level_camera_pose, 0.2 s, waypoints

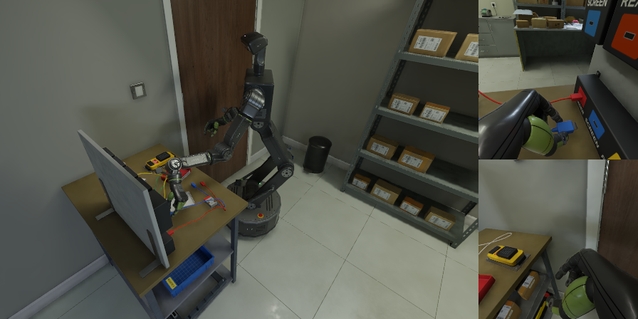R -180 788 1322, -41 71 -57, -81 0 59, 19, tips 15 23 124, 15 71 125, 6 43 74, -10 41 66, -21 39 59. L -291 844 703, -37 78 -50, -81 -1 58, 5, tips 15 -32 124, 15 -61 125, 7 -45 63, -10 -43 56, -22 -42 51. Base. Camera 909, 2 60 80, 100 -3 0
R455697580459571443419500559019t500500500i500500500m500500500r500500500l500500500 L427711426463578450419499558005t500500500i500500500m500500500r500500500l500500500 B500500500

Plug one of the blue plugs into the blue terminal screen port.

R455697580458571443420500559018m500500499r500501499l501500499 L424713423464578449418499557000t502486496i503513496
